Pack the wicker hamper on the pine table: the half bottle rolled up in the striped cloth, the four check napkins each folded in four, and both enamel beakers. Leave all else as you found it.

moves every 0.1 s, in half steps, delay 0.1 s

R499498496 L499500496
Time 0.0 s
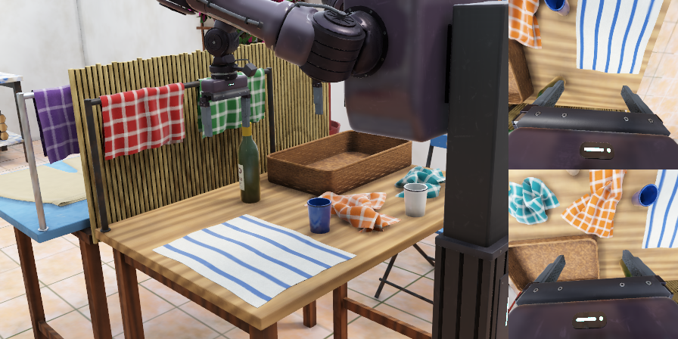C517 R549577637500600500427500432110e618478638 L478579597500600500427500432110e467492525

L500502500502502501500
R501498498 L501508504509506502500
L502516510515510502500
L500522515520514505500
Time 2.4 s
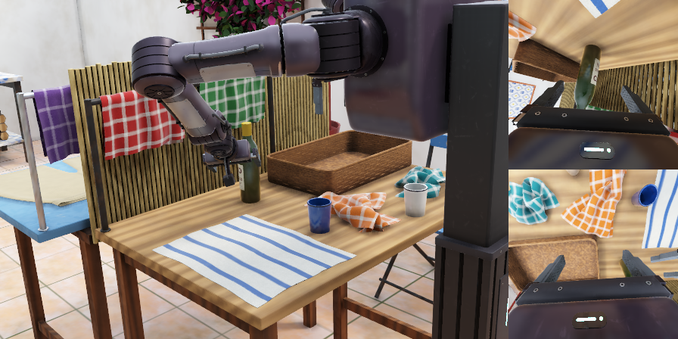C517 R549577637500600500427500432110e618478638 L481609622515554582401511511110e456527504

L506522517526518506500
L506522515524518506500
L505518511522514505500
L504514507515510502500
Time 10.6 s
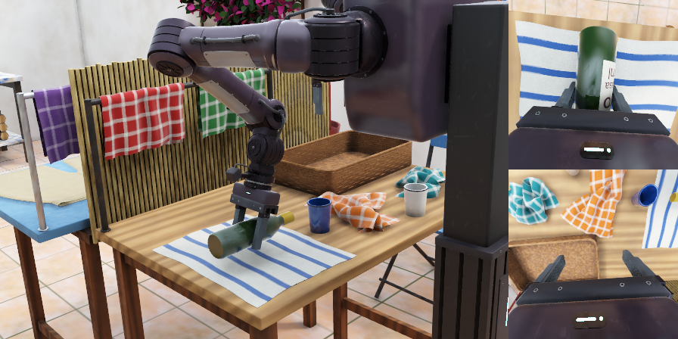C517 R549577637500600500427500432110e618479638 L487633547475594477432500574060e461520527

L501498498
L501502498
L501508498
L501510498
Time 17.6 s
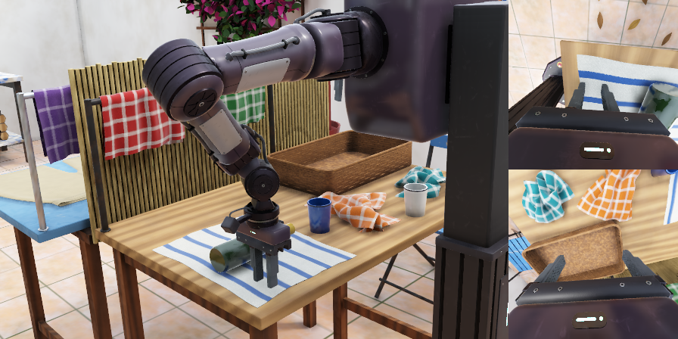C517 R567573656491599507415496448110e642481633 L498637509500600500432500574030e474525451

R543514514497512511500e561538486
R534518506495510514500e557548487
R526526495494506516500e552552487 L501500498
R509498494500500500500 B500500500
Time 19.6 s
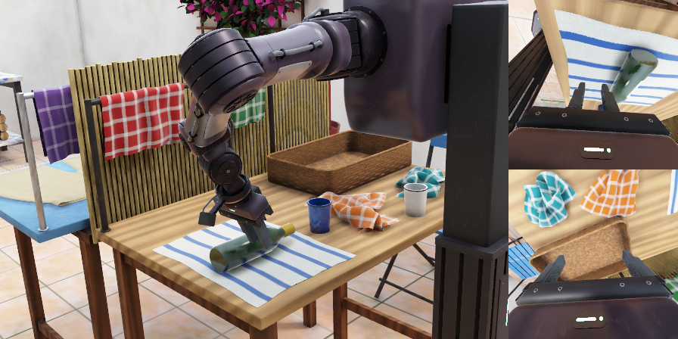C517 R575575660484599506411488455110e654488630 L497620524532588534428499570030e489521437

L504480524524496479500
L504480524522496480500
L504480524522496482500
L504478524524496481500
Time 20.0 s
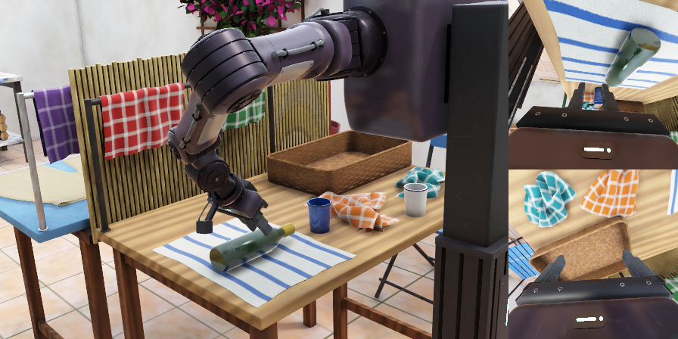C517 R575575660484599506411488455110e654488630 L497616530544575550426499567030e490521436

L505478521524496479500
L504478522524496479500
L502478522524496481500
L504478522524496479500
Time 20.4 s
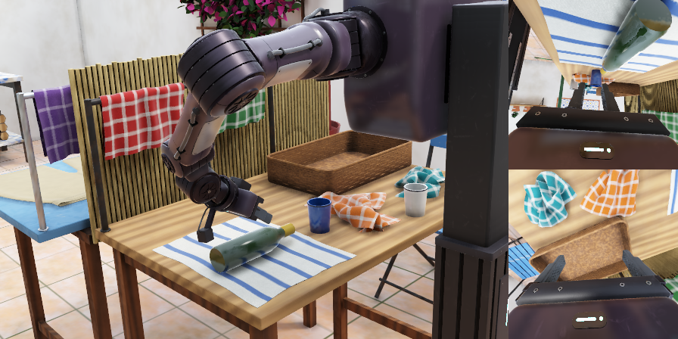C517 R575575660484599506411488455110e654488630 L498611536552557563424498565030e489522437

L504478522524496479500e476498519
L502476522524496481500e472496520
L503476520524496481500e474500519
L503478520524496479500e473504523
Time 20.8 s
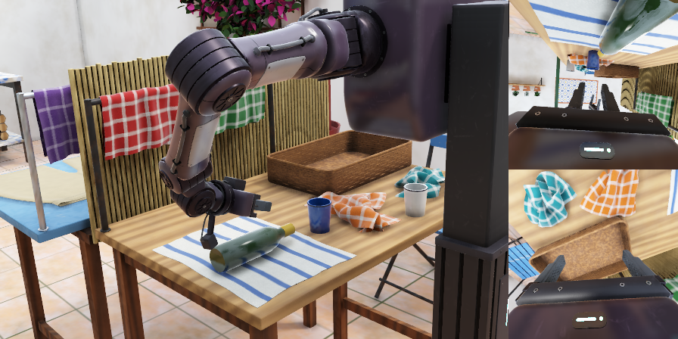C517 R575575660484599506411488455110e654488630 L498606541558537573422499562030e484521440

L503480518520496482500e473506523
L501482512515498488500
R503498497 L501488506512498491500
L502494501
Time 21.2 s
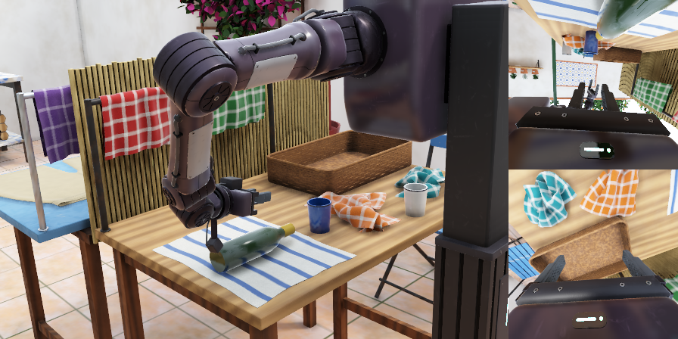C517 R575575660484599506411488455110e654488630 L498602545560519578421500561030e479523445

hold
hold
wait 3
L502498493
hold
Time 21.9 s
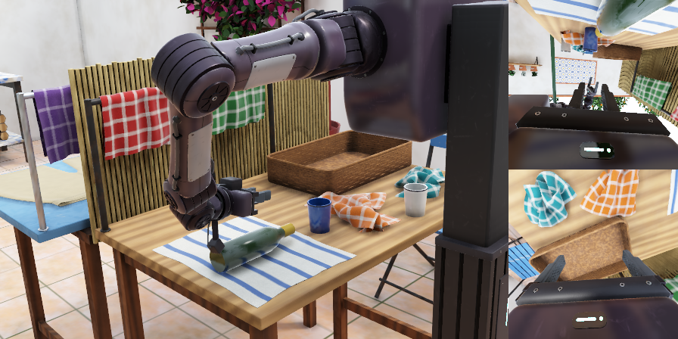C517 R575575660484599506411488455110e655488630 L498602546559517579420500560030e478523446

hold
hold
L503500497 B500500507
B500500521
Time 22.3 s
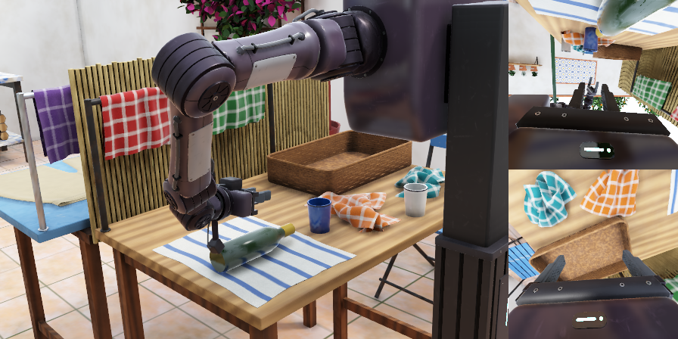C517 R575575660484599506411488455110e655488630 L498602545559517579420500560030e479523445

B500500538
B500500552
B500500560
B499500562
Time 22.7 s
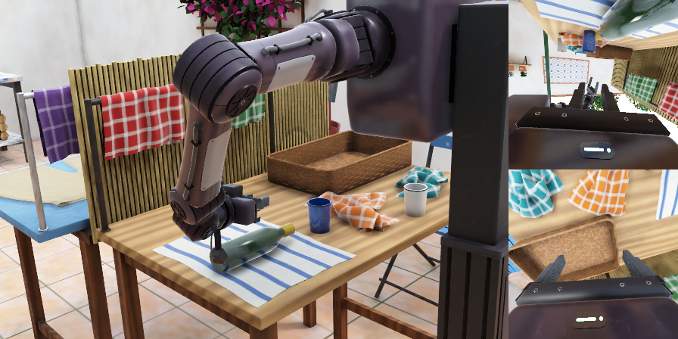C517 R558575658483599504418488444110e643488637 L496602534549517586413500549030e487523435

B499500559
B500500550
B500500536
B500500519
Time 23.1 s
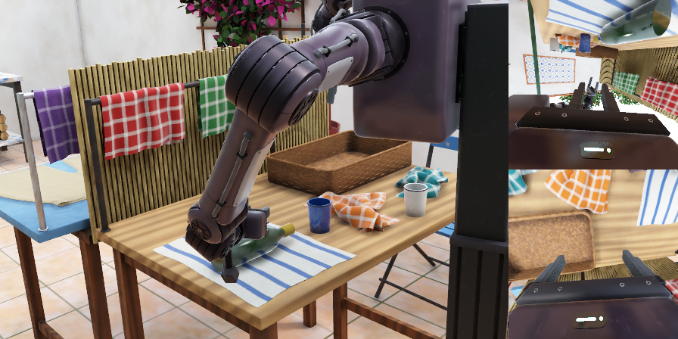C517 R536575651483599501428488431110e622488645 L496602519534517593406500534030e505523419

hold
hold
hold
hold
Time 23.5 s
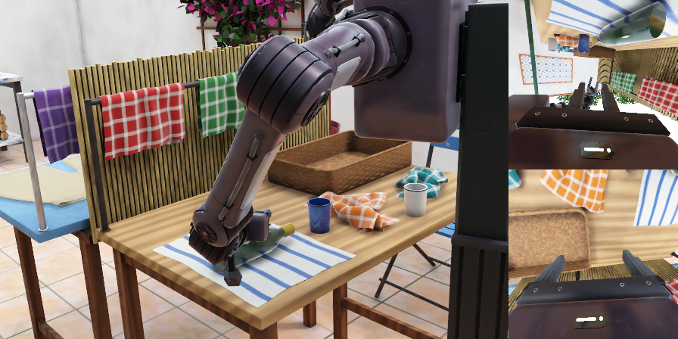C517 R534575651483599501430488430110e618488646 L496602517532517593405500532030e508523417

hold
hold
L502504500495502503500
L504508499489504507500
L506512499484506510500
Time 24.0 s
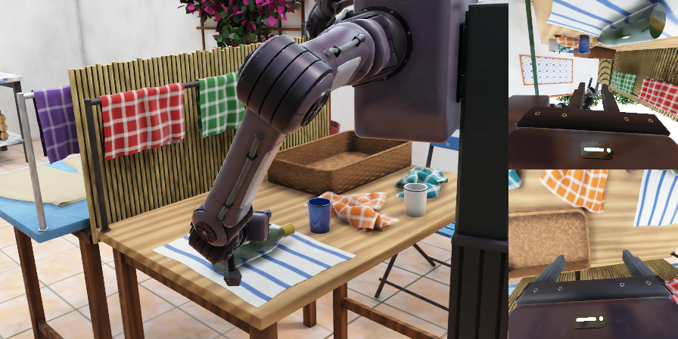C517 R534575650483599501430488430110e618488646 L496602517532519593406500533030e509523417

L505518497477510514500
L505520495473512515500
L505522495473510515500
L505522495475510515500
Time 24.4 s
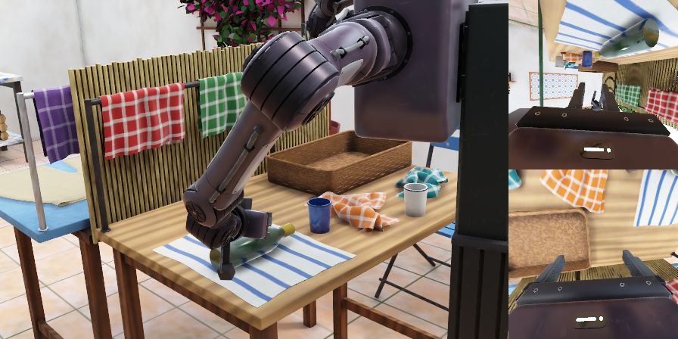C517 R534575650483599501430488430110e618488646 L497606517536537586408497539030e510522416

L505520495473512515500
L505520495473512515500
L503520495473510517500
L505520495473510517500
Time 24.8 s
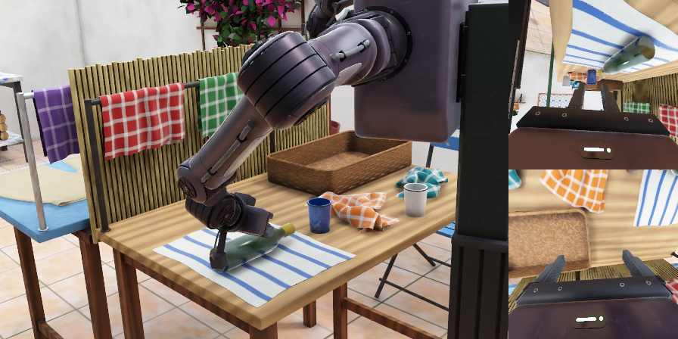C517 R534575650483599501430488430110e618488646 L497611516537557573412495548030e509522416

L504520493473510515500
L502518493475512515500
L502518493475512515500
L502520493473510515500
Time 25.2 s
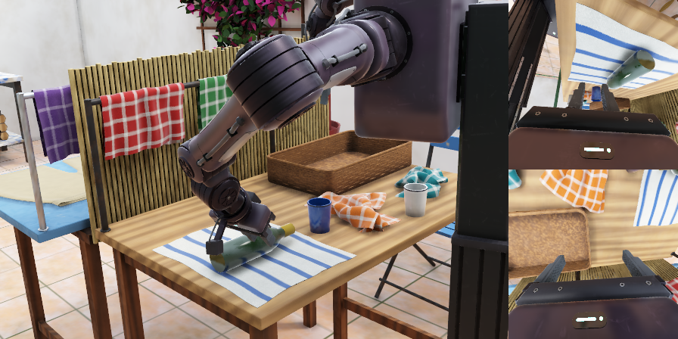C517 R534575650483599501430488430110e618488646 L498616514534575557417495556030e505523418

L502520491473510515500
L502518491473510515500
L502520491473510517500
L502524491476510519500
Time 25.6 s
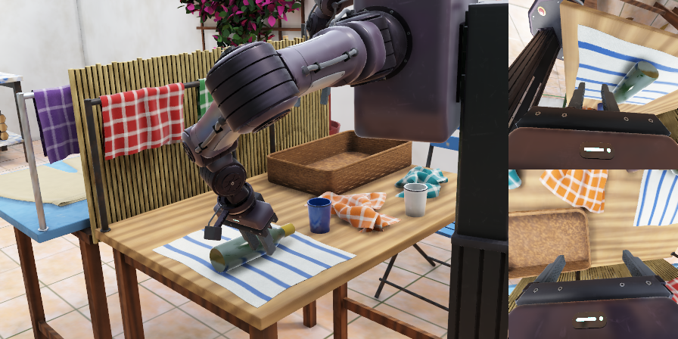C517 R534575651483599501430488430110e618488646 L498621513528588537422498563030e498525423

L502528491476510519500
L502534491476508519500
L502540491476508521500
L502542491477508522500
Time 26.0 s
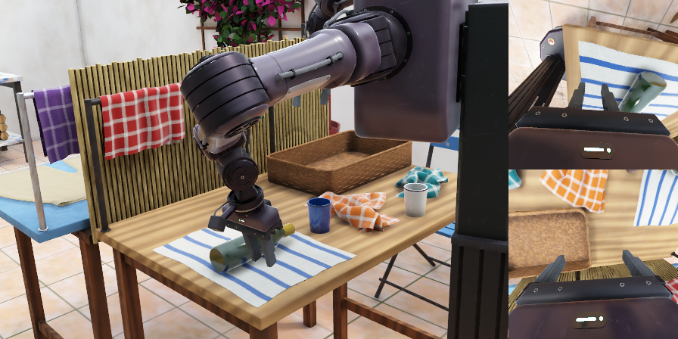C517 R534575651483599501430488430110e618488646 L498627511517597518428500569030e489528431

L502538491479508522500
L500530494484506517500
L501520496488502511500
L501510498
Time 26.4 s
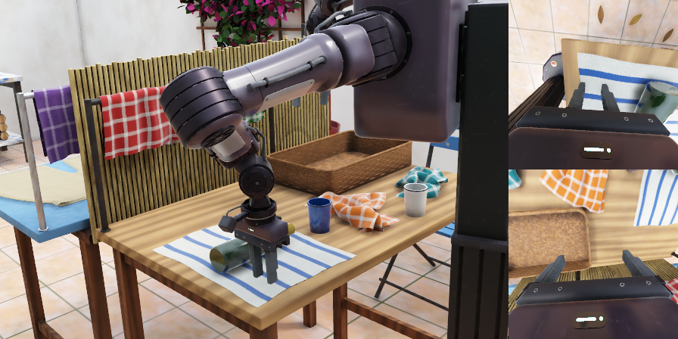C517 R534575651483599501430488430110e618488646 L498636510503600502432500573030e480534443

hold
L501498498500502500500
L501498498
hold
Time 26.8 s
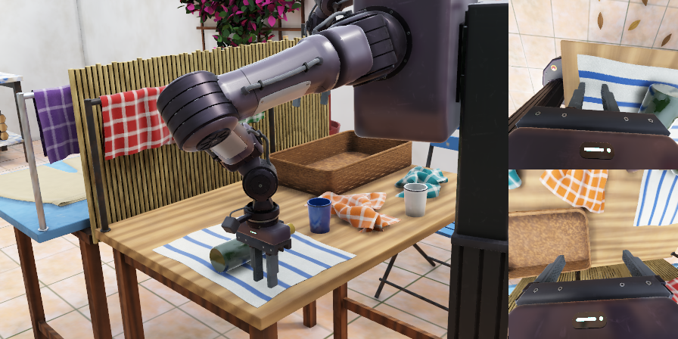C517 R534575651483599501430488430110e618488646 L498637509500600500432500573030e479535445

hold
hold
hold
L500500500
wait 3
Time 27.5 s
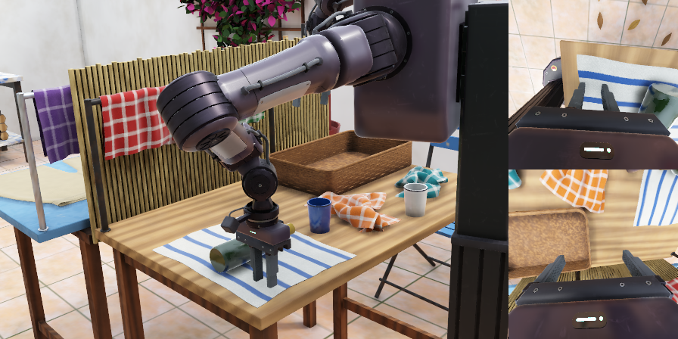C517 R534575651483599501430488430110e618488646 L498637510500600500432500574030e479535445

hold
R504500499
R506504500499502502500
R511506501
R513510501497502505500
R514514498495504505500e519524503
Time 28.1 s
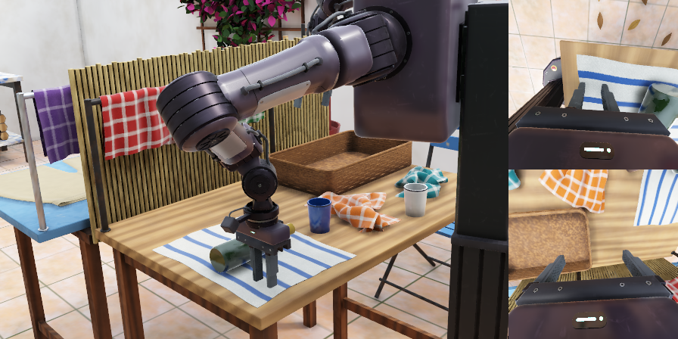C517 R535577651481598500429487431110e620490647 L498637510500600500432500574030e479535445

R514520497493504506500e521526503
R512524491491502506500
R508528482492502508500
R502532475490500509500e520554507
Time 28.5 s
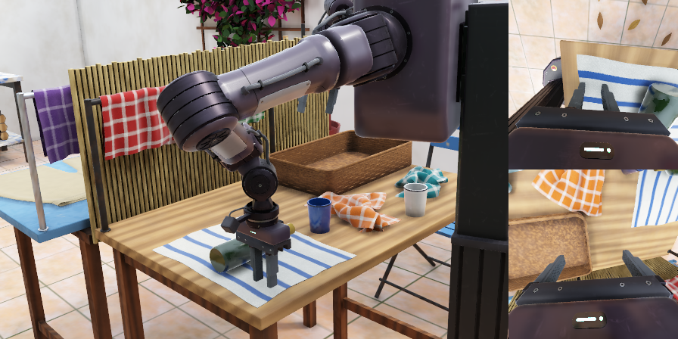C517 R537582650476597495428479433110e626498647 L498637510500600500432500574030e479535445

R495534464488496509500e513560509
R488536452488492511500e506570509
R480536437487490512500e501580510 L500500498
R470534423487486512500
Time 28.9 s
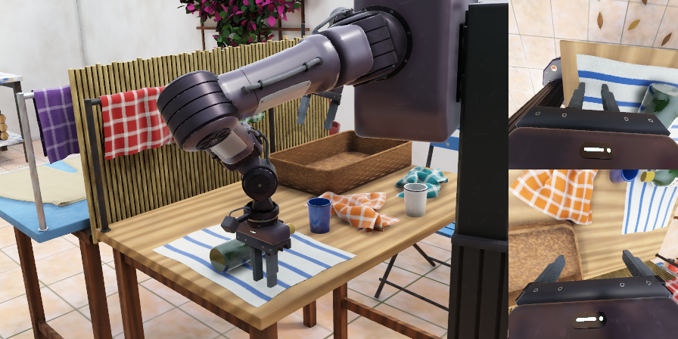C517 R535590641469594485433467433110e630511649 L498637510500600500432500574030e479535445

R461530411489480513500e475580515
R456526400489474513500e460582512
R449516391491470515500e445578512
R453512380493466514500e435568511
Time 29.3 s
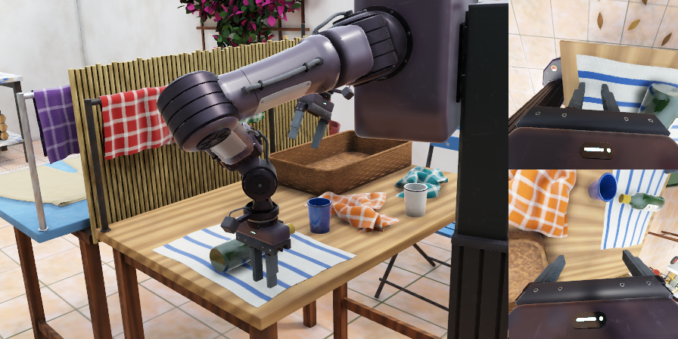C517 R525596621464588470449455427110e625528652 L498637510500600500432500574030e479535445

R457502375495462514500e426554511
R466498375500458515500e415542507
R473496379505456513500e409532507
R485494384510454514500e402518503
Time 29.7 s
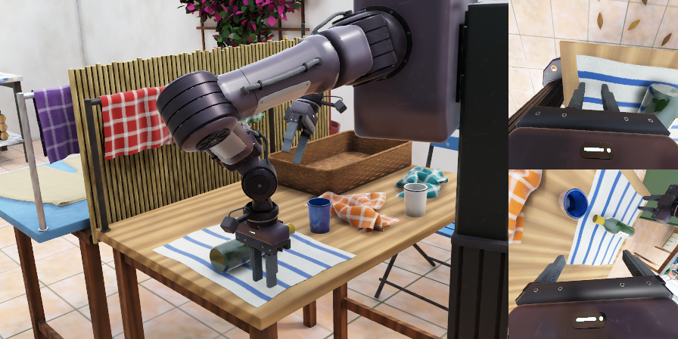C517 R516598593466584458478450416110e608541654 L498637510500600500432500574030e479535445

R495496392512454513500e403504500
R504498404516454512500e404494496
R514502418518454512500e407482491
R520508435521456511500e413472489
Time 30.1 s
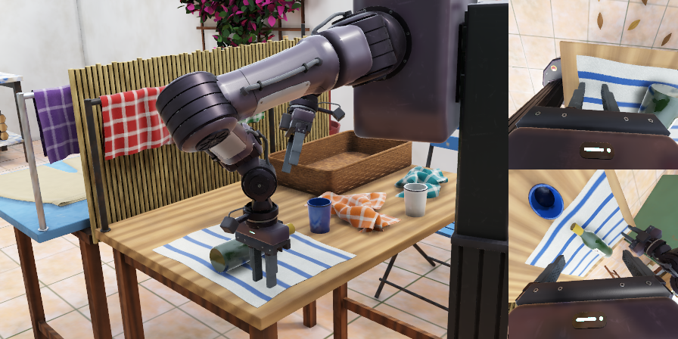C517 R515597570473586456515459410110e587542654 L497637509500600500432500574030e479535445

R524512450523460509500e418466486
R526514464523462509500e425460480
R526516479525464508500e433456482
R522516490522470507500e446460481
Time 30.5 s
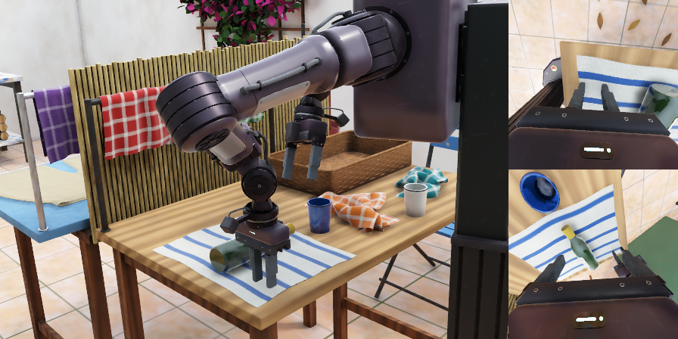C517 R519601560480592465545477414110e568535651 L498637509500600500432500574030e479535445

R520516499522474507500e454466483
R520514505520476505500e463466483
R517512508517480504500e468470481
R513508509515486502500e474476486
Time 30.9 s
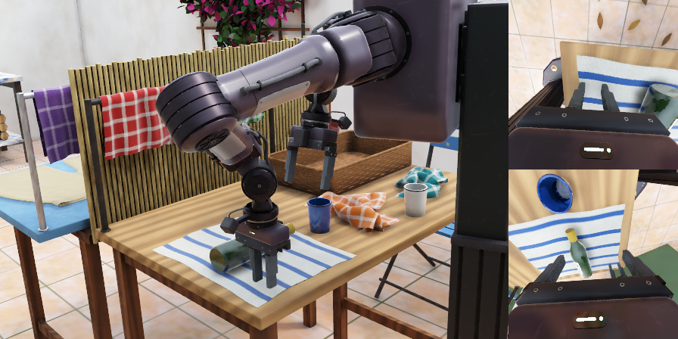C517 R523604560481595477563493422110e557526646 L498637509500600500432500574030e479535445

R508506508511490503500e482480492
R506504507507494502500e491486496
Re498496499
hold
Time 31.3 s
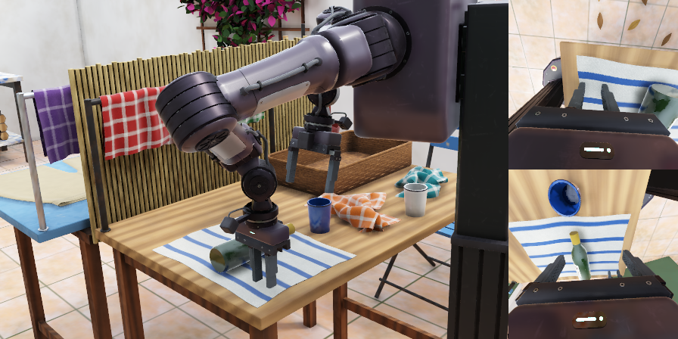C517 R525605562481597483568500426110e553522644 L497637509500600500432500574030e479535445

hold
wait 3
R504498501
hold
hold
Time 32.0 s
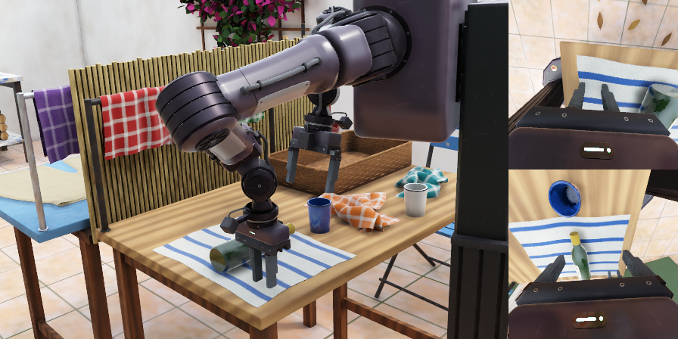C517 R525605562481597483568500426110e553522644 L498637509500600500432500574030e479535445

R504500499500500500493
R506508492
R511516487503498497477
R515526478507498494500
R517536471506500492474
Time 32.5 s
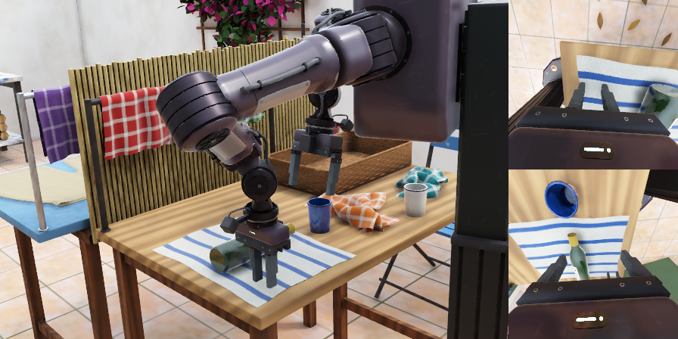C517 R526607561482597484568500427096e550523642 L498637509500600500432500574030e479535445

R521542468506500492500
R523542467508500492481
R523540467508500492500e452512442
R523542469508500492483e452494440
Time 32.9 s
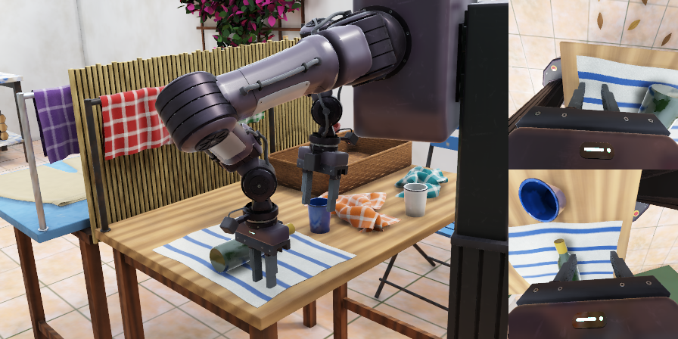C517 R530616553489599489568500427056e540529632 L497637509500600500432500574030e479535445

R522544472508500492500e460506442
R520546472508500492493e471526452
R519552477506500492500e482536453
R516552481507500494497
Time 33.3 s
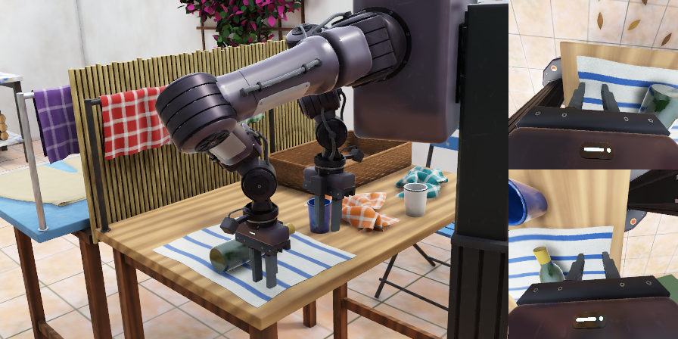C517 R534627547495600495568500427033e531532618 L497637509500600500432500574030e479535445

R513542486505500495500
R508528492503500497500
R505514497
R504504499500500500500
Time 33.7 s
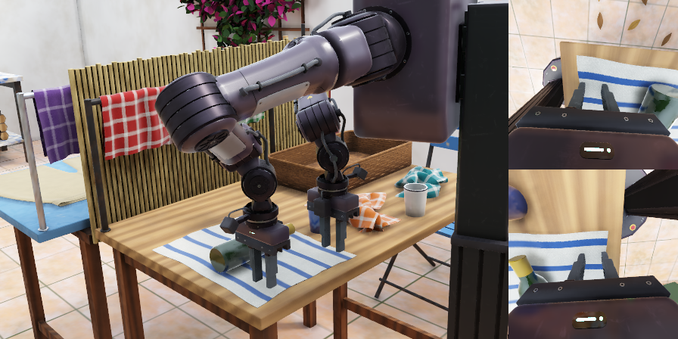C517 R536636543500600500568500427030e529538611 L497637509500600500432500574030e479535445

R502500501
R502498501
hold
R502502501 L502502500
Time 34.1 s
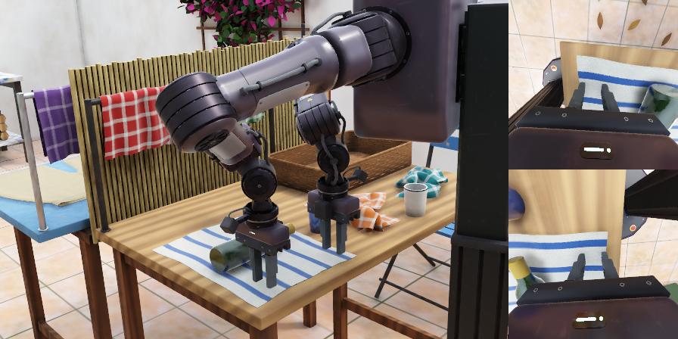C517 R536637543500600500568500427030e529539610 L498637509500600500432500574030e479535445

R500508502 L504506499
R500514502 L504512501
R501516504 L504516501
R501514504502500500500 L504514499500498502500
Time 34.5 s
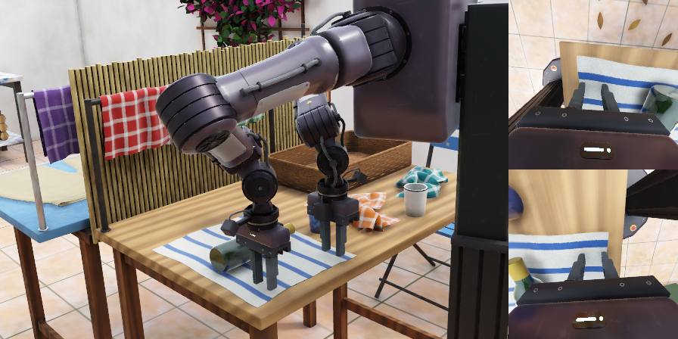C517 R536639543500600500568500427030e529540610 L498639509500600500432500574030e479536446

R500510502 L504510501
R502504500500500500500 L504504501500500500500
hold
hold
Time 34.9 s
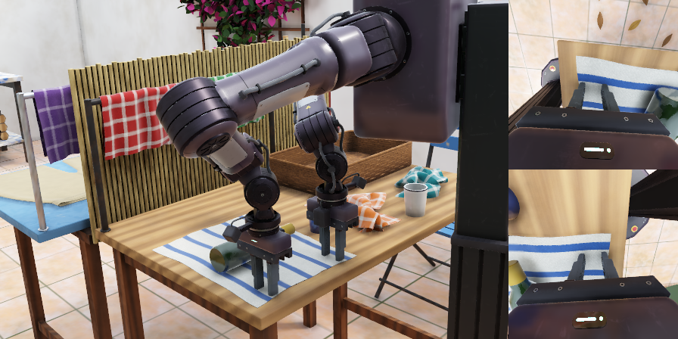C517 R536641544500600500568500427030e529541610 L498641509500600500432500573030e479537446

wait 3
L502498501
hold
R502500501
hold
hold
L502500501
R502502500
R502504500 L502502501
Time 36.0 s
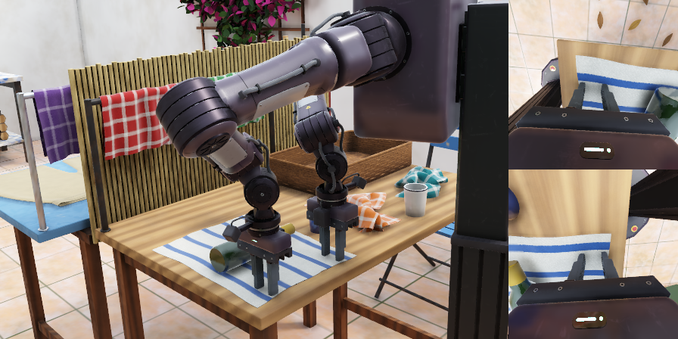C517 R536641544500600500568500427030e529541610 L498641509500600500432500573030e479537446

R502504501
R502504501
L502502500
R502504501500500500495 L502502500500500500495
hold
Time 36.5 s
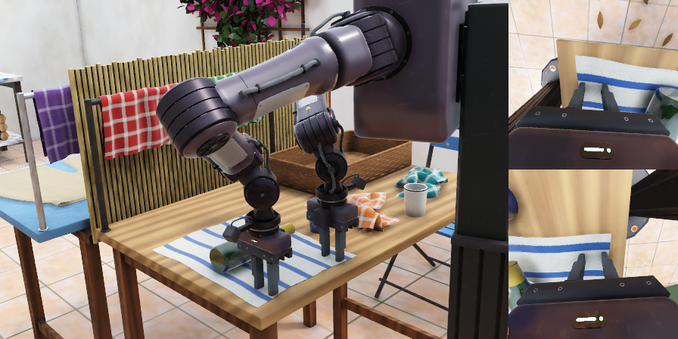C517 R536642544500600500568500427030e529541610 L498642509500600500432500573030e479537446

hold
hold
L502500500
R502504501
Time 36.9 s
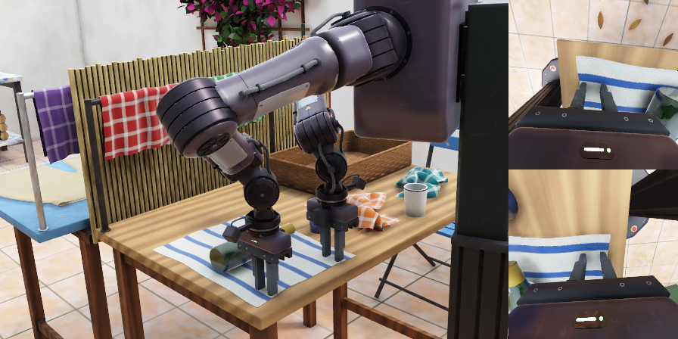C517 R536642544500600500568500427026e529541610 L498642509500600500432500573026e479537446

R502504501500502500497 L502502501500500502497
R501504504 L500502502
R499504504500500502496 L499500504500500500497
R499504504
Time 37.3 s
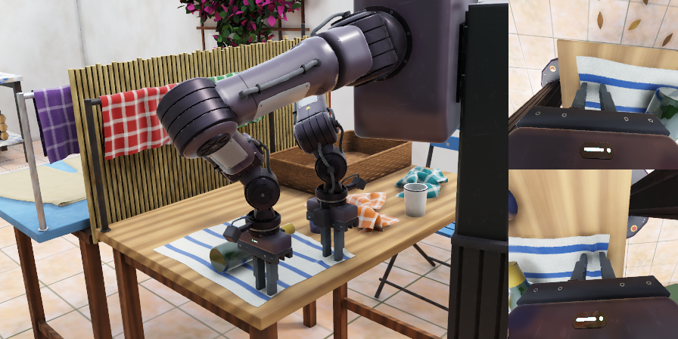C517 R536642544500600500568500426020e530541611 L498642509500600500432500573020e479537446

R499504504502500500497 L499502504500500500496
R500504506 L499502504
R500504506500500500496 L497502505500500502496
R498504507
